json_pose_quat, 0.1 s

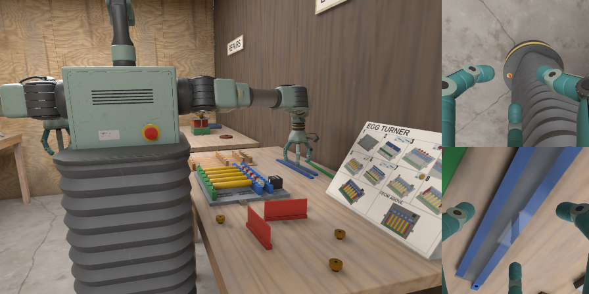R 360 -715 42, 0 0 -100, -5 100 0, 101, tips 0 -59 147, 51 29 147, -51 29 146. L 340 301 164, 0 0 -100, 78 -63 0, 54, tips 0 35 147, 31 -18 147, -31 -18 147. Base. Camera -808 -94 387, 96 -20 -21, -21 -98 -2
{"right": {"position": [0.360, -0.715, 0.042], "rotation": [0.001, 0.027, -1.000, 0.000], "gripper": 0.101, "thumb": [0.000, -0.059, 0.147], "index": [0.051, 0.029, 0.147], "middle": [-0.051, 0.029, 0.146]}, "left": {"position": [0.340, 0.301, 0.164], "rotation": [0.001, -0.903, -0.430, 0.001], "gripper": 0.054, "thumb": [0.000, 0.035, 0.147], "index": [0.031, -0.018, 0.147], "middle": [-0.031, -0.018, 0.147]}, "base": [0.000, 0.000, 0.000]}

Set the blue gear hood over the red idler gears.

{"right": {"position": [0.361, -0.716, 0.037], "rotation": [0.001, 0.027, -1.000, 0.001], "index": [0.051, 0.030, 0.147]}, "left": {"index": [0.030, -0.018, 0.146], "middle": [-0.030, -0.018, 0.147]}, "base": [0.000, 0.000, 0.001]}
